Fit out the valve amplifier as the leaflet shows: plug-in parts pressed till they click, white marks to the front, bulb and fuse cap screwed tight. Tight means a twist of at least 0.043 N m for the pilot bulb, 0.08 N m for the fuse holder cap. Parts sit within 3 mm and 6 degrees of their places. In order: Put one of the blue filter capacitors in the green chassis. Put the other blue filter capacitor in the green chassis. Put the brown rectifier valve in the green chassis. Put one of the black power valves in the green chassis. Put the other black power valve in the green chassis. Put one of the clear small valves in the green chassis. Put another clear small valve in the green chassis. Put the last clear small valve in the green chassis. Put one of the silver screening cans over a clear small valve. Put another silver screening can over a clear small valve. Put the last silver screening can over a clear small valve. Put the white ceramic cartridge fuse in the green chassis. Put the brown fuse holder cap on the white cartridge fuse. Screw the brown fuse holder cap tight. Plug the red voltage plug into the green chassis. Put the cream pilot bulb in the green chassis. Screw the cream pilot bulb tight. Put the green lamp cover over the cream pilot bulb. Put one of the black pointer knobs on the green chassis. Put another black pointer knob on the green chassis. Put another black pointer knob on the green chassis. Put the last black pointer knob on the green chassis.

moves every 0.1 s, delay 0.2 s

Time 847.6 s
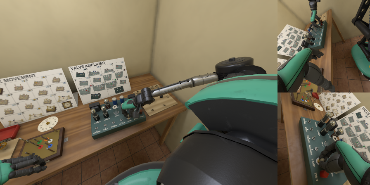C544 R491630331502600501409501541003t515538624i524555625m506555625r490543556l478542551e590547320 L411610251500600501438500422096t515512623i521394624m504394625r487393622l472396602e399541153 E463542

R499499501500555500500e462520517
R499500501500556500500
R499500501500554499500
R500499501500546499500
R500499500500535499500e467514505
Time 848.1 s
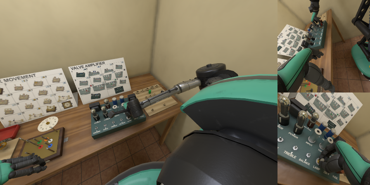C544 R491630330499600501477499597003t515537624i523555625m506554625r490543556l478542551e576557326 L411610251500600501438500422096t515512623i521394624m504394625r487393622l472396602e399541153 E463542

R500499500500520499500
hold
R500499500500501499500
hold
Rt501508497i499495498m500497499
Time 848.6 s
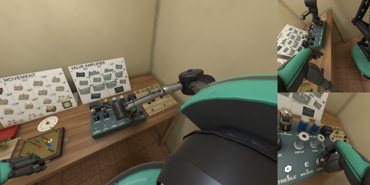C544 R491630330500600501528499596003t515537624i523555625m506554625r490543556l478542551e563563328 L411609251500600501438500422096t515512623i521394624m504394625r487393622l472396602e399541153 E463542

Rt500502500i500499500m500499500
Rt500499500i500501500m500501500
Rt500499500i500501500m500501500
Rt500498500i500502500m500502500
Rt500498500i500502500m500503500
Rt500496500i500505500m500506500r500499502l500499501
Rm500506500r500498503l500498504
R501500500t501498500r500497504l501498506
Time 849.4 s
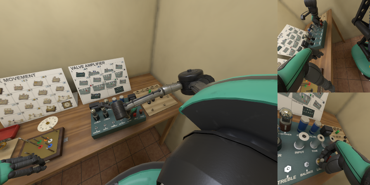C544 R490629330500600501528499596009t514534625i524558625m506557625r490543556l478542551e563563328 L411609251500600501438500422096t515512623i521394624m504394625r487393622l472396602e399541153 E463542

Rm501501500r500499506l501500504
R500500500500498500500i500501500r500500504l501500502
R500500500500488500500r500500502l500500502
R500500500500476500500r500500502
R501500500500461500500r500500502l500500502
